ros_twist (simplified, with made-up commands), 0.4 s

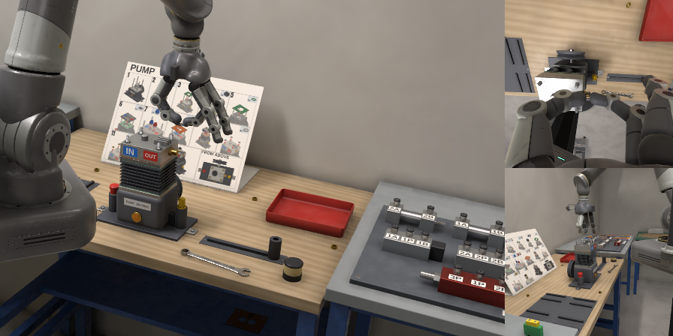R 459 236 1036, 1 0 -100, 67 -74 0, 5, tips 0 -16 158, 30 100 174, 0 12 160, -30 101 174. Base. Camera -183 -1186 1596, 47 79 -39, 88 -47 9

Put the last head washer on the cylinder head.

twist: {linear: {x: -0.033, y: 0.043, z: -0.037}, angular: {x: 0.00, y: 0.00, z: 0.00}}
gripper: {position: 0.000}
thumb: {thumb_x: 0.000, thumb_y: 0.000, thumb_z: 0.000}
index: {index_x: 0.000, index_y: 0.000, index_z: 0.000}
middle: {middle_x: 0.000, middle_y: 0.000, middle_z: 0.000}
ring: {ring_x: 0.000, ring_y: 0.000, ring_z: 0.000}
cmd_vel: {linear: {x: 0.000, y: 0.000}, angular: {z: 0.000}}
